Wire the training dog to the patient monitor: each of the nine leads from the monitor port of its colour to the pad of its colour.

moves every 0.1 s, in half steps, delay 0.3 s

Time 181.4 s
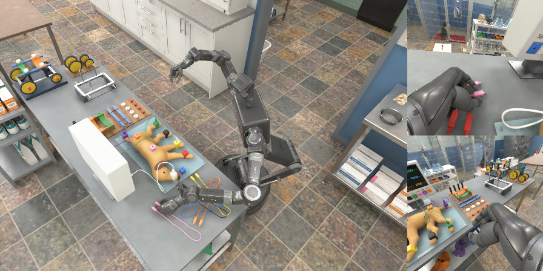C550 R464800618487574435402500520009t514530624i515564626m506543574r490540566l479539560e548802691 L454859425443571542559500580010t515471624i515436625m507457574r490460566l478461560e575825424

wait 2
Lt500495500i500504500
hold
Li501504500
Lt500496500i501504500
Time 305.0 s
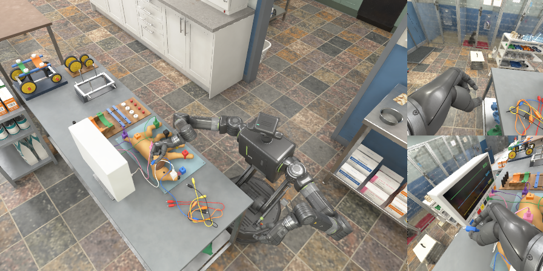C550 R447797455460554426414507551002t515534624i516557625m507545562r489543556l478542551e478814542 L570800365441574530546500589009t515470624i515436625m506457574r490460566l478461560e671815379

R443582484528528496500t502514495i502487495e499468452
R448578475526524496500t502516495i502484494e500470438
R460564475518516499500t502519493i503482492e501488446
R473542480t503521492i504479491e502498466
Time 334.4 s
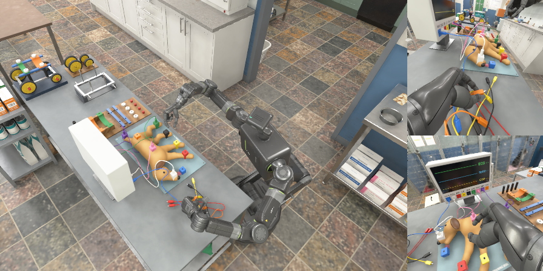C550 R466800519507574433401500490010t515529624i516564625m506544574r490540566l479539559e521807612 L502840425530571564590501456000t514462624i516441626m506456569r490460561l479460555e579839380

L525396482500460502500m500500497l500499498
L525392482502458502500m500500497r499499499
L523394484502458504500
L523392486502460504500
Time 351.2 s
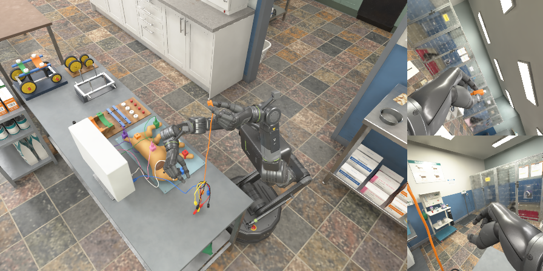C550 R489759406559552438453461421016t515525624i515569627m507544574r490541564l479540558e503788511 L513659415409470528529500596000t514462624i516440626m507455563r490457556l478458551e584749412

R507602520528504496500t500501500
R509600519528502496500
R511604517530502496500
R513602513528502496500
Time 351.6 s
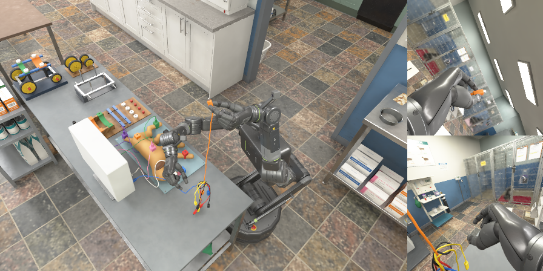C550 R488777410559560446450475417018t515524624i515570626m507544574r490541566l478539559e497796517 L513659415409470528529500596000t514462624i516440626m507455563r490457556l478458551e585749412

R520598507522502499500
R522586503516502499500e493524512
R518552501
hold
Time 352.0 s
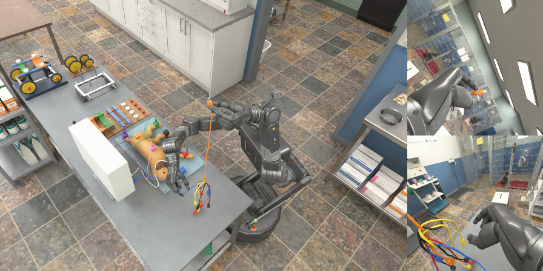C550 R490800413560569459448495415017t515525624i515570626m507544574r490540566l478539560e494802522 L513659415409470528529500596000t514462624i516440626m507455563r490457556l478458551e585749412

hold
hold
R527516490502500500500
R553536481
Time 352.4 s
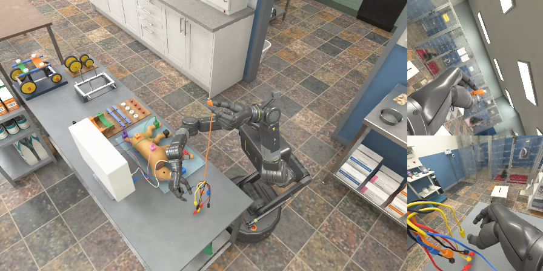C550 R492810413560570462447499415017t515525624i515570626m507544574r490540566l478539560e493805524 L513659415409470528529500596000t514462624i516440626m507455563r490457556l478458551e585749412

R557542478
R537532484
R520516493i500499500
hold
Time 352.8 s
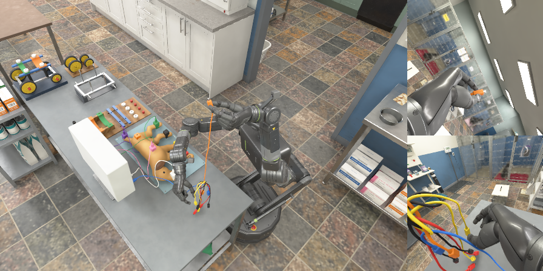C550 R499815411560571463447500415017t515525624i515570626m507544574r490540566l478539560e493807523 L513659415409470528529500596000t514462624i516440626m507455563r490457556l478458551e585749412

hold
hold
hold
hold
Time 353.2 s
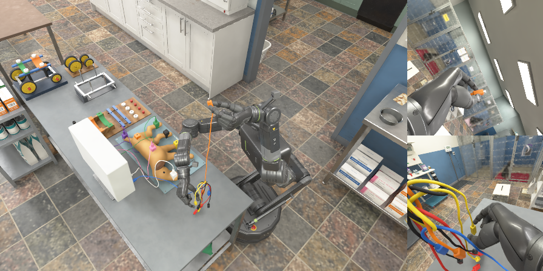C550 R502818409560571463447500415016t515525624i515569626m507544574r490540566l478539560e493809523 L513659415409470528529500596000t514462624i516440626m507455563r490457556l478458551e584749412

hold
hold
hold
hold
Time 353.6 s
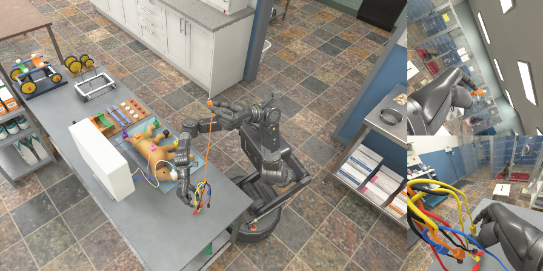C550 R502818409560571463447500415016t515525624i515569626m507544574r490540566l478539560e493809523 L513659415409470528529500596000t514462624i516440626m507455563r490457556l478458551e584749412

hold
hold
R498498502t500502500i500496499
R496498504500502500500t500505500i500493499
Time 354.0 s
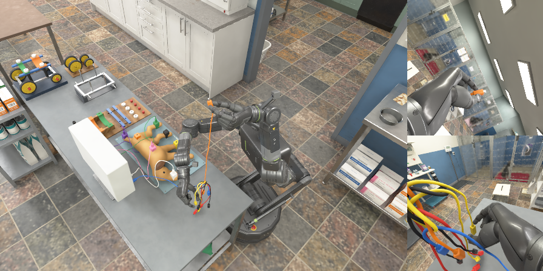C550 R502818409560571463447500415016t515525624i515569626m507544574r490540566l478539560e493809523 L513659415409470528529500596000t514462624i516440626m507455563r490457556l478458551e584749412

hold
Rt500504500i500496500
Rt500504500i500496500
Rt500504500i500496500
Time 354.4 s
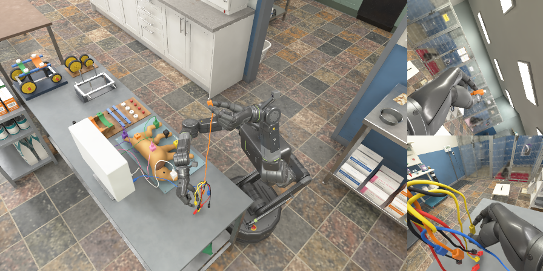C550 R501818409560571462446500416011t515528624i515564625m507544574r490540566l478539560e493809523 L513659415409470528529500596000t514462624i516440626m507455563r490457556l478458551e584749412

Rt500504500i500496500
Rt500505500i500496500
Rt501506498i501494498l501500499
R500494500t502513495i503487495m500500497r500500497l501501497
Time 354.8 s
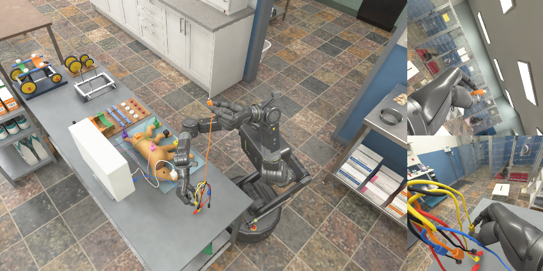C550 R501818409560571462446500416004t515532624i516560625m507544574r490540566l478539560e493809523 L513659415409470528529500596000t514462624i516440626m507455563r490457556l478458551e584749412

R491486491t502519493i503481492
R483470479498500500500i503483493m500500497r500500497l501500497
R474448472496504494500i503482493m500500497r500500497l500500498
R470428468493510486500m500500497l500500498
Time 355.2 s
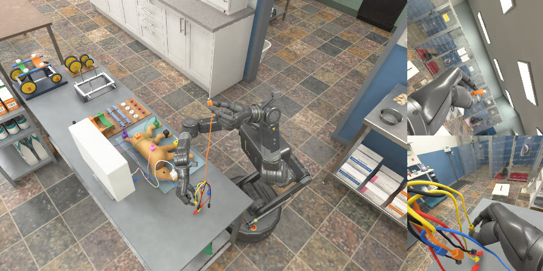C550 R501818409560571462446500416002t515534624i516558625m507544573r491540565l479539558e493808523 L513659415409470528529500596000t514462624i516440626m507455563r490457556l478458551e584749412

R470410474491514481500t504518494m500500497r500500497l500500498
R475394480491516479500
R481386487488516477500m500500497r499500497l500501498
R490384493488516477500
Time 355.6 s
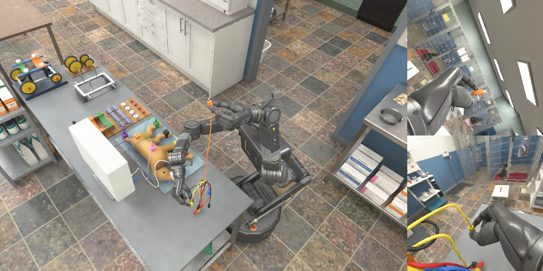C550 R495807402562566458443501418001t513535624i516557625m507544569r491540561l479539555e496805516 L513659415409470528529500596000t514462624i516440626m507455563r490457556l478458551e584749412

R498386500488516477500t504519493m500500497r500501498l500501498
R504384504490518477500
R512384507488518477500t505519493m500501498r500501499l500501499
R517384511489516479500
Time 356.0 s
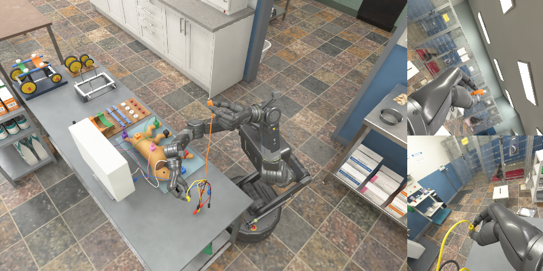C550 R492784399567552447435506424001t514535624i516557625m507544566r490540558l478540553e501795510 L513659415409470528529500596000t514462624i516440626m507455563r490457556l478458551e585749412

R521386517489516479500
R523388521490516477500r500502499
R524398523493512482500
R521412521493508488500t503519493i503481492
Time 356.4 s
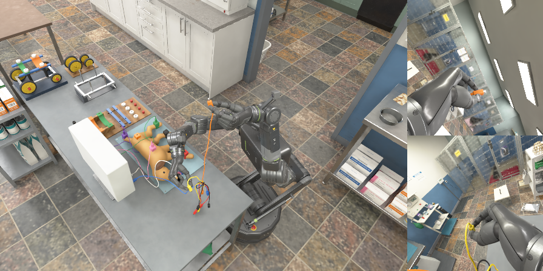C550 R494761400567537435428511432001t514535624i516557625m507545563r490541557l478541551e505785509 L513659415409470528529500596000t514462624i516440626m507455563r490457556l478458551e585749412

R515444515e520466503
hold
hold
hold
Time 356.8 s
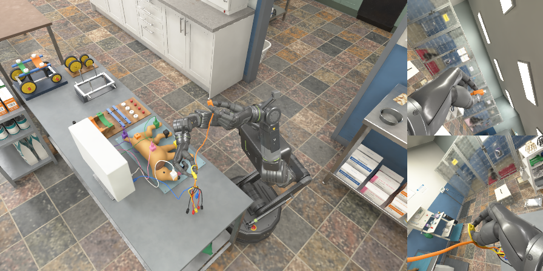C550 R498741403565526429424516437001t513535624i516557625m507545563r490543556l478541551e509775511 L513659415409470528529500596000t514462624i516440626m507455563r490457556l478458551e585749412

hold
hold
hold
hold
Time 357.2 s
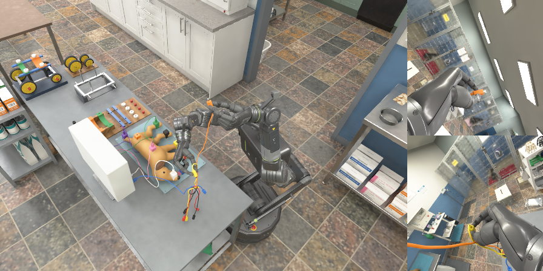C550 R498740403565526429424516437001t511535624i516557625m507545563r490543556l478541551e511773511 L513659415409470528529500596000t514462624i516440626m507455563r490457556l478458551e584749412

hold
hold
hold
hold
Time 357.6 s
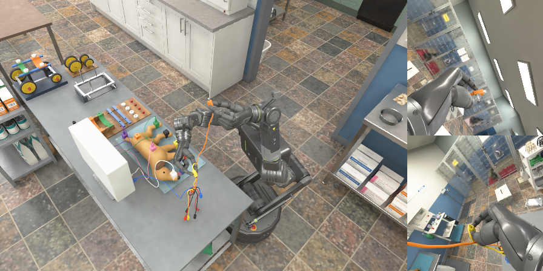C550 R499740403565526429424516437001t511535624i516557625m507545563r490543556l478541551e510773511 L513659415409470528529500596000t514462624i516440626m507455563r490457556l478458551e585749412

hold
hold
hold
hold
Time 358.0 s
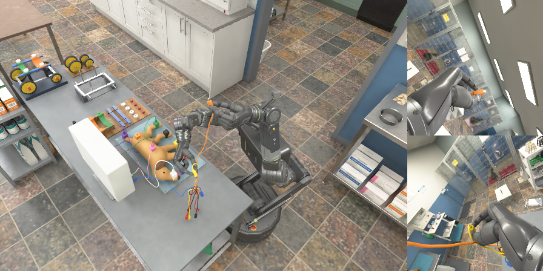C550 R499740403565526429424516437001t511535624i516557625m507545563r490543556l478541551e510773511 L513659415409470528529500596000t514462624i516440626m507455563r490457556l478458551e584749412

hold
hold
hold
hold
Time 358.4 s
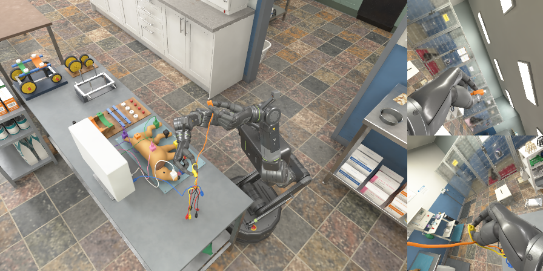C550 R499740403565526429424516437001t511535624i516557625m507545563r490543556l478541551e510773511 L513659415409470528529500596000t514462624i516440626m507455563r490457556l478458551e584749412

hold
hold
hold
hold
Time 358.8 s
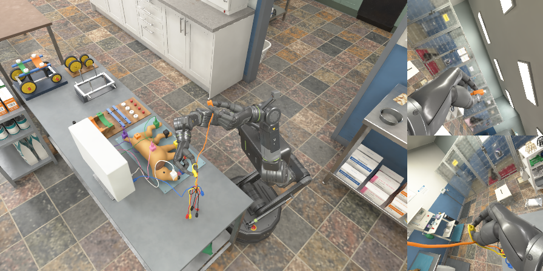C550 R499740403565526429424516437001t511535624i516557625m507545563r490543556l478541551e510773511 L513659415409470528529500596000t514462624i516440626m507455563r490457556l478458551e584749412

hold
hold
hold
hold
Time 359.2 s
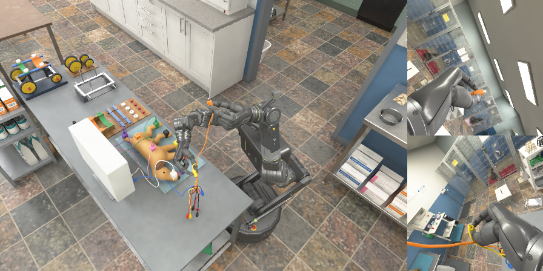C550 R499740403565526429424516437001t511535624i516557625m507545563r490543556l478541551e510773511 L513659415409470528529500596000t514462624i516440626m507455563r490457556l478458551e584749412

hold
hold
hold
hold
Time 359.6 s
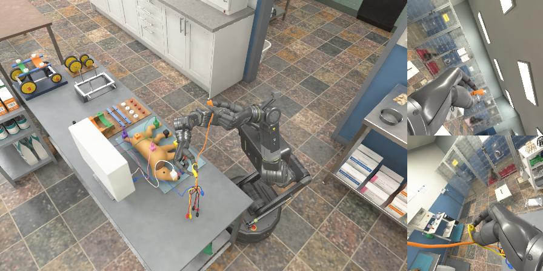C550 R499740403565526429424516437001t511535624i516557625m507545563r490543556l478541551e510773511 L513659415409470528529500596000t514462624i516440626m507455563r490457556l478458551e584749412

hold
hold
R496520496
R489546489502502500500
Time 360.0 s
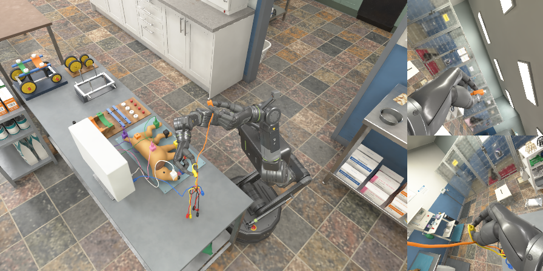C550 R499740403565526429424516437001t511535624i516557625m507545563r490543556l478541551e510773511 L513659415409470528529500596000t514462624i516440626m507455563r490457556l478458551e584749412

R485562485502504500500
R487562487502504502500
R491562491502506502500
R496562494502506502500
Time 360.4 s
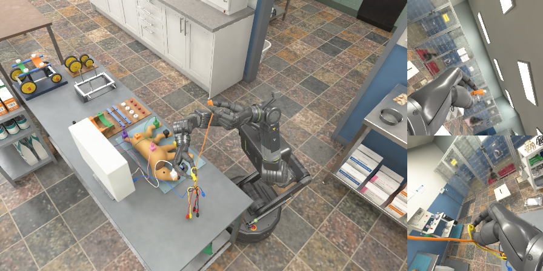C550 R497746401564527428424517438001t512535624i516557625m507545563r490543556l478541551e509775512 L513659415409470528529500596000t514462624i516440626m507455563r490457556l478458551e584749412

R496562496502506502500
R496564496502506502500
R496566496504506502500
R498566498504506502500
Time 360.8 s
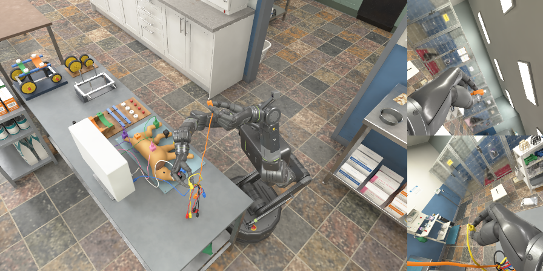C550 R495759399561528426421517441001t512535624i516557625m507545563r490543556l478541551e504782514 L513659415409470528529500596000t514462624i516440626m507455563r490457556l478458551e584749412

R500564500502506502500
R500564500502508502500
R500564500502508502500
R500564502502506502500
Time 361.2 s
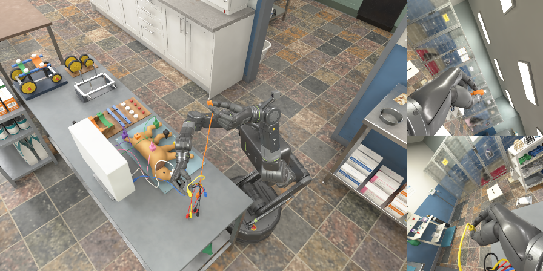C550 R494773397558531424419517445001t512535624i516557625m507545563r490543556l478541551e500787518 L513659415409470528529500596000t514462624i516440626m507455563r490457556l478458551e584749412

R500566502504506502500
R502564502504506502500
R502564502502504502500
R502560502500502502500
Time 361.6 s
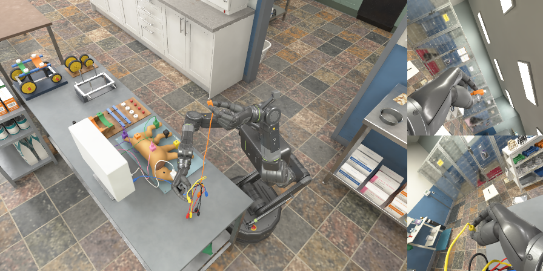C550 R493786397554533422416517449001t512535624i516557625m507545563r490543556l478541551e497792522 L513659415409470528529500596000t514462624i516440626m507455563r490457556l478458551e584749412

R500538502
R500514502
hold
hold
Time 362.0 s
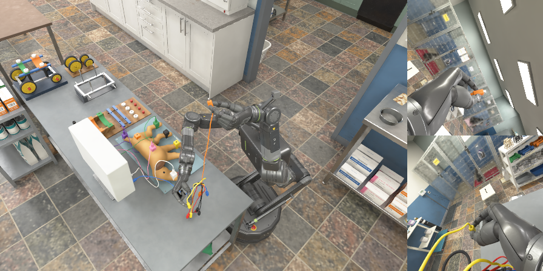C550 R493799397551534421414517451001t512535624i516557625m507545563r490543556l478541551e495796524 L513659415409470528529500596000t514462624i516440626m507455563r490457556l478458551e584749412

hold
hold
hold
hold
